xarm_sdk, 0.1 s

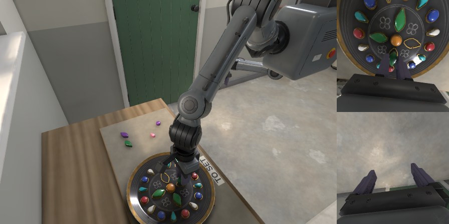R 529 -81 577, 0 0 -100, 0 100 0, 94. L -175 713 831, 0 0 -100, 100 -2 0, 22. Base. Camera -474 922 1410, 68 -36 -64, -47 -88 -1
right.set_servo_cartesian([528.5, -81.0, 577.0, -180.0, 0.0, -180.0])
right.set_gripper_position(850)
left.set_servo_cartesian([-174.9, 713.0, 831.0, 179.9, 0.2, 89.1])
left.set_gripper_position(200)
base.move(0.0, 0.0, 0.0)

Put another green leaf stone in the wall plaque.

right.set_servo_cartesian([528.5, -81.1, 577.0, -180.0, 0.0, -180.0])
left.set_servo_cartesian([-174.5, 713.9, 821.0, 179.9, 0.2, 89.0])
left.set_gripper_position(110)
base.move(0.0, -0.1, 0.0)
